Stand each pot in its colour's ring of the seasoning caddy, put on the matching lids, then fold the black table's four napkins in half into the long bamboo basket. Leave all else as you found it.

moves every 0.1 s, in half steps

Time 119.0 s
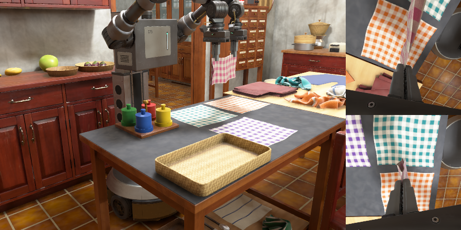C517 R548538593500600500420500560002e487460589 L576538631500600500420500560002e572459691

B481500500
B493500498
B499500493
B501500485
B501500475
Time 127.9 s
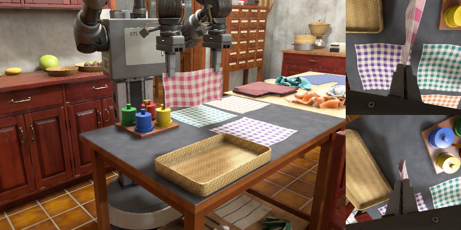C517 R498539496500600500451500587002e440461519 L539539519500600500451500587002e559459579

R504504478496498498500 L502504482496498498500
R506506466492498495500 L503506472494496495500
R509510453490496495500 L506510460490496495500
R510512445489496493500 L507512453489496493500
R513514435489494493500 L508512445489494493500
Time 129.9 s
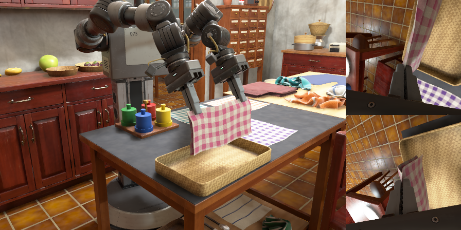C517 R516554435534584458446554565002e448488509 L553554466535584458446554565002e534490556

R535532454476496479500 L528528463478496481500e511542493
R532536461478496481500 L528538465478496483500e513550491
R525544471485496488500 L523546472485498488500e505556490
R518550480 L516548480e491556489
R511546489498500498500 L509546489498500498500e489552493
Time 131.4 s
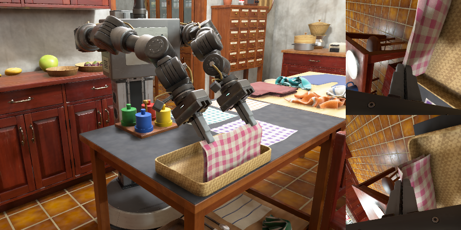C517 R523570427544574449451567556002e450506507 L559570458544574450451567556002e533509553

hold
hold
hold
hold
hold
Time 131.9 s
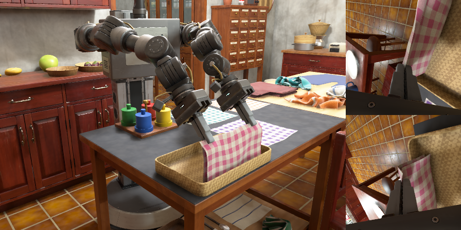C517 R523570427544574449451567556002e450506507 L559570458544574450451567556002e533509553

R498502504 L498502504
R495504508502500502500 L493504507502500502500
R489508513504500502500 L488508515504500502500
R484512520506500503500 L484512518504500504500
R481516522506500505500 L481516522504500504500
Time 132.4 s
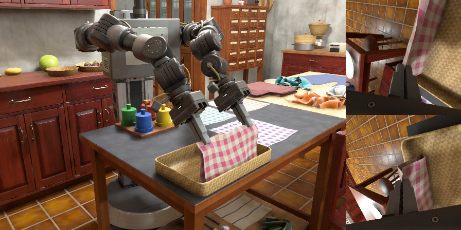C517 R521572430543576451450565558002e447504506 L556572461543576451450565557002e536507554

R481516522506500505500 L481516522506500505500
R483520522508498505500 L483520522508500505500
R482524520507500507500 L484524520507500507500
R484528518509500507500 L484528518509500507500
R486528519509500507500 L486528519509500507500
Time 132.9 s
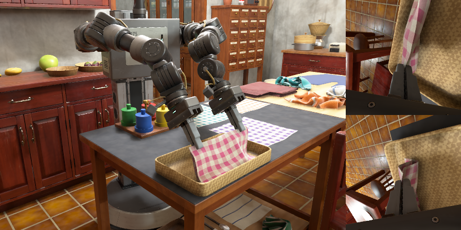C517 R517578435539581456447558561002e444503505 L552578466539581456447559561002e538507554

R486526517507500507500 L486528517509500507500
R486528519507500507500 L486528519507500507500
R486526517507500507500 L484526518507500507500
R486526517507500507500 L486524519507500507500
R484526518507500507500 L486526517507500507500
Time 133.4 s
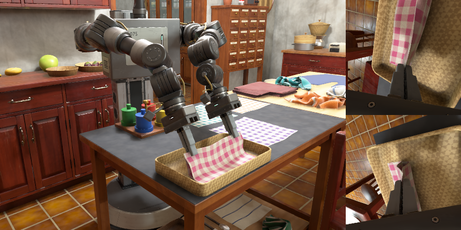C517 R513585439534586462444551565002e444504504 L548585470534586461444551565002e539509554

R484528518507500507500e492518495 L486526519507500507500
R484526518508500505500 L484526518507500507500
R484526518508500505500 L484526518508500505500
R486524517505500507500 L486526517508500505500
R486522517505500507500 L486524517506500505500
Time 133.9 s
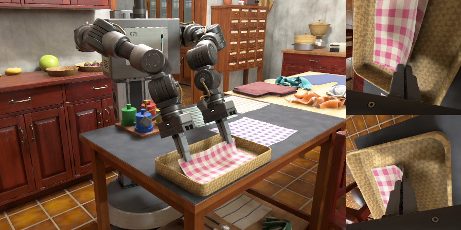C517 R509591443529590467441545567002e443507504 L545591474529590467441544568002e539512554

R491518513506500505500 L491518513504500504500
R491512509 L493512509
L498504504502500502500
hold
hold
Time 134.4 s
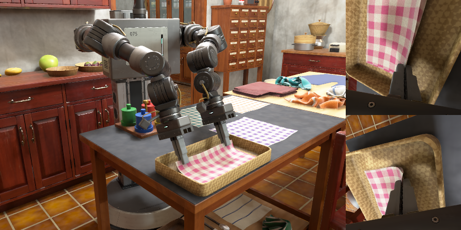C517 R508594445528591468440542568002e442508503 L544593476527591468440542568002e540514554

hold
R500500500500500500533 L500500500500500500533
R500500500
hold
hold
hold
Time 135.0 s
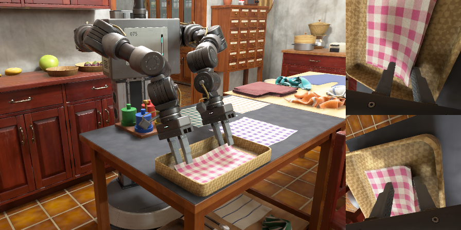C517 R508594445528591468440542568035e442508503 L544594476527591468440542568035e539514554

hold
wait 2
R498492504 L498492504
R495482508502500502500 L493480507502500500500
R491464513504500504500 L490464515504500502500
R487452523505500507500 L485452523506500505500
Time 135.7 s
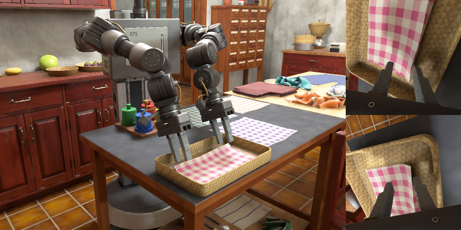C517 R507590446527591470440541569035e441505503 L542590477527591469440541569035e541511554

R486446533511502509500 L491444531511502509500
R487446541517506512500 L494442538517506514500e519442508
R493448549520508516500 L500448540522508517500e513444509
R496450556522510519500 L505450545524510517500e511448509
R498452556524510519500 L505456543524510519500e509452511
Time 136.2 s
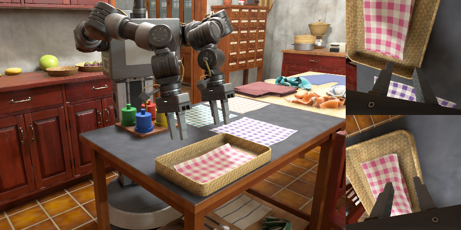C517 R504577456515597481440524576035e445494507 L541577486515597482440524576035e545498557

R496458552522510517500 L506460539520508516500e507456511
R498468540517508512500 L505470529515506512500e501468506
R497478528511504509500 L502480518511504507500e499480506
R498492514506502505500 L499492508
L500496502
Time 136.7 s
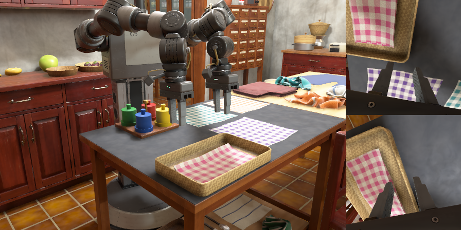C517 R503570465505600493442509581035e453490512 L542570493505600493443509581035e546491558

R500500500
hold
hold
B500500504
B500500516
B500500534
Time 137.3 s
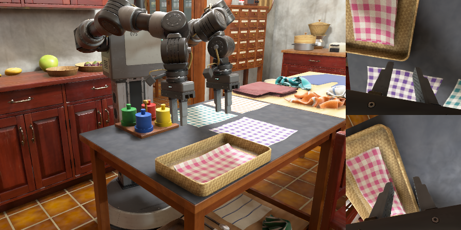C517 R506570466505600493441509581035e455490512 L544570494506600493441509580035e547491560

R506500503 L506500503 B500500551
L508500505 B500500563
R506498505 L506500505 B500500569
R502498502 L502498502 B500500569
B500500565
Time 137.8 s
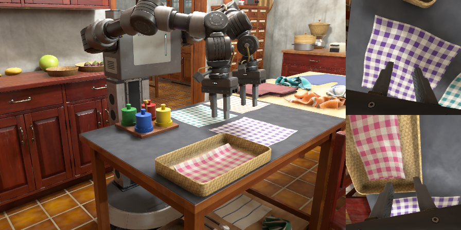C517 R542570481507600494425509566035e482490515 L573570517507600494425509566035e562491582

B500500554
R498500500 B500500541
R496500498 L496500498 B500500523
hold
R494500495 L494500495
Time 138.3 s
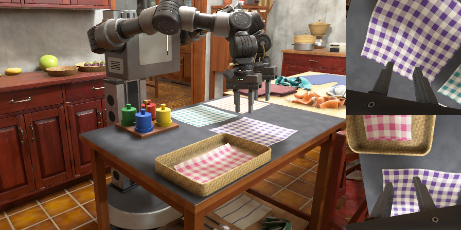C517 R561570493507600495418509556035e497490519 L587570533507600495417509556035e567491595

hold
hold
hold
R501506508500502500525 L504506504500502500533
R498514514502506502500 L507512509502506502500
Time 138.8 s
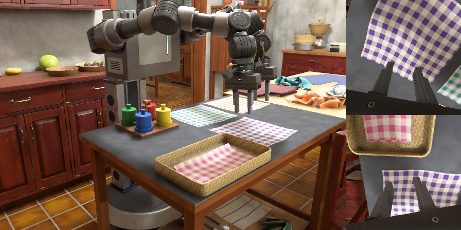C517 R560570493507600495418509556035e496490519 L587570532508600495418509556039e567491595

R497526528504512504500 L514526518504512504500
R500536540504516504500 L523536527504516504500
R501544550504520504500 L529546533504518504500
R500550554505520507500 L530550535503520506500
R498552552505522507500 L531552534505522507500
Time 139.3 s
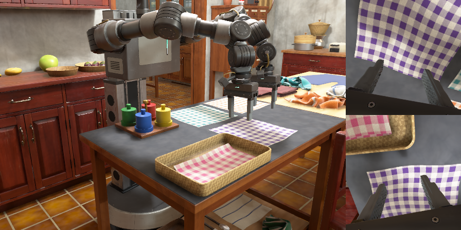C517 R560578502503600497425505566060e499496520 L591578538504600497425505566068e574495599

R499554546506520505500 L529556529505522507500
R502558532504514502500 L522558520504514504500
R504558519 L515556512
R505544507 L510542505
R502528502 L506524501
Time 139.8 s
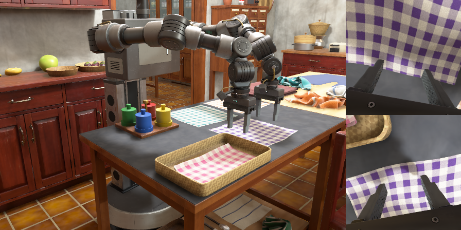C517 R560593510500600500433500575060e502505522 L597593543499600500433500574068e576504599

R500512500 L500508500
L498502500
hold
hold
R500500500
R500502500 L500502500
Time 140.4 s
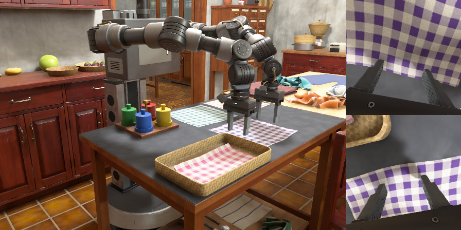C517 R560595510500600500433500575060e502506522 L597594543500600500433500574068e576505599

R500506500 L498504500
R500510500 L498508500500502500500
R500512500 L500510500
R500514500 L500512500
R500514500 L500510500
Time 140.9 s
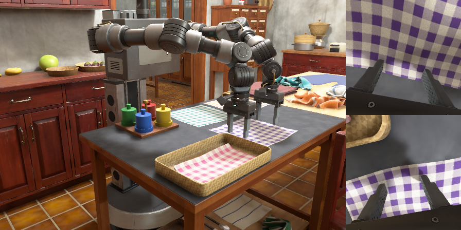C517 R560597510500600500433500575060e502508522 L597596543500600500434500575068e576507599

R500512500500500502500 L500510500500500498500
R500510500 L500510500
R500508500 L498508500
hold
hold
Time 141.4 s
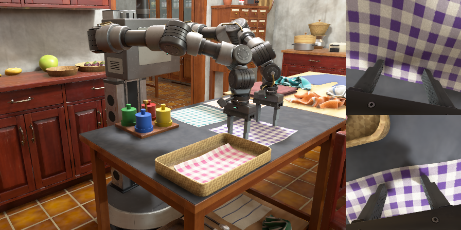C517 R560599510500600500433500575060e503510523 L597598543501600500434500575068e576508599

hold
R500506500500500500497
hold
R498506500502500500497
hold
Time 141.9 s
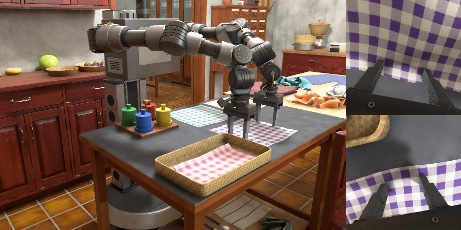C517 R560599510500600500433500575056e503510523 L597598543500600500434500575068e576508599

R500506500500500500497
hold
R498506500500500500497
hold
R500506500502500500497
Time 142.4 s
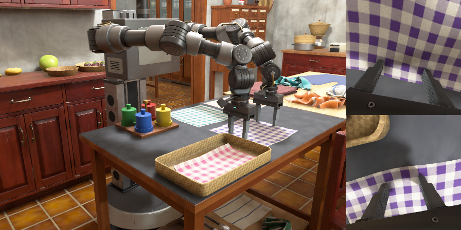C517 R560599510500600500433500575050e503509523 L597598543501600500434500575068e576508599

hold
R498506500500500500497
hold
R498506500500500500497
hold
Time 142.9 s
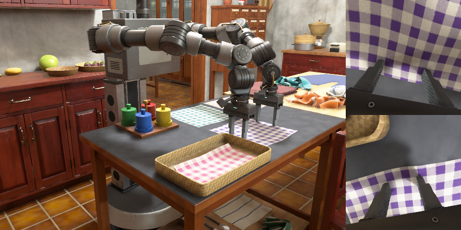C517 R560599510500600500433500575046e503509523 L597598543501600500434500575068e576508599

R500506500500500500497
hold
R500506498500500500497
hold
R500506500500500500497
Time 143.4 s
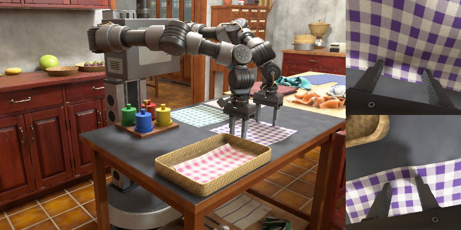C517 R560599510500600500433500575040e503509523 L597598543501600500434500575068e576508599

hold
R498506500500500500497
hold
R500506498500500500497
hold
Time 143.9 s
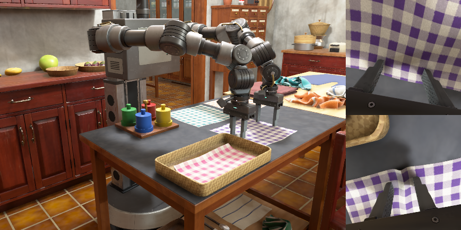C517 R560599510500600500433500575035e503509523 L597598543501600500434500575068e576508599

R500506498500500500497
hold
R498506500500500500497
hold
R500506500500500500497
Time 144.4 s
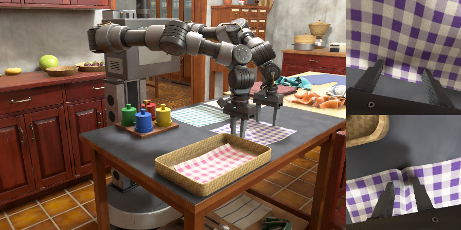C517 R560599510500600500433500575029e503509523 L597598543500600500434500575068e576508599

hold
R500506498500500500497
hold
R500506498500500500497
hold
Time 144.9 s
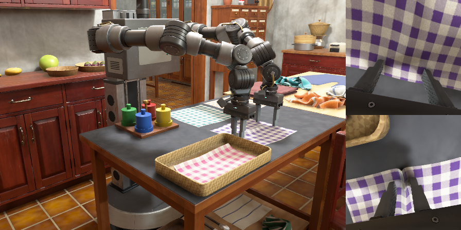C517 R560599510500600500434500575025e503509523 L597598543501600500434500575068e576508599

R498506500500500500497
hold
R498506500500500500497
hold
R500506498500500500497
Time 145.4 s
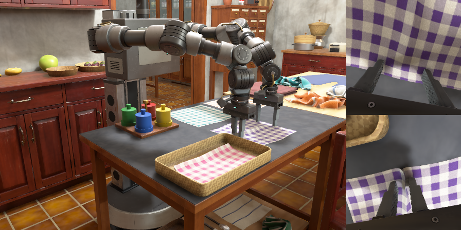C517 R560599510500600500433500575019e503509523 L597598543501600500434500575068e576508599

hold
R500506498500500500497
hold
R500506498500500500497
hold
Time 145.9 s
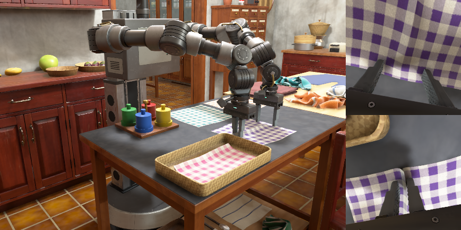C517 R560599510500600500434500575014e503509523 L597598543501600500434500575068e576508599

R498506500500500500497
hold
R498506500502500500497
hold
R500506498500500500497
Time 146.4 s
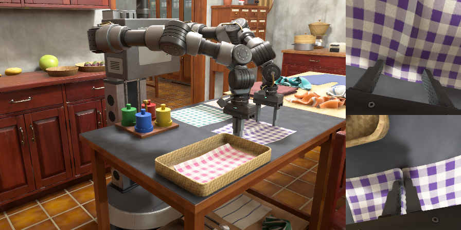C517 R560599510500600500434500575004e503509523 L597598543500600500434500575068e576508599

hold
hold
R500506498500500500497
hold
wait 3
R500506498500500500507
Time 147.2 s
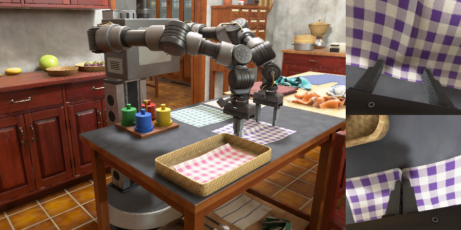C517 R560599510500600500434500575002e503510523 L597598543501600500434500575068e576508599

hold
hold
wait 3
L500504500
L500508500
L500510500
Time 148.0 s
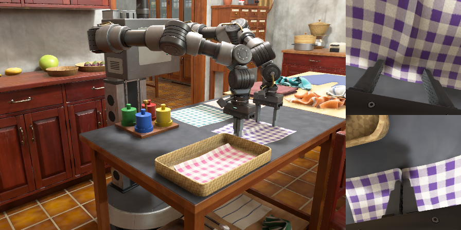C517 R560599510500600500434500575002e503510523 L597599543500600500434500575068e576508599

L502508498
hold
hold
L502506498500500500497
hold
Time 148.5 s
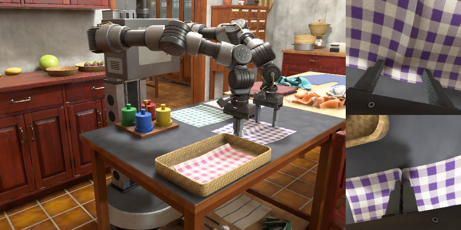C517 R560599510500600500434500575002e503510523 L597599543500600500434500575068e576509598

hold
L500506500500500500497
hold
L500506498500500500497
hold
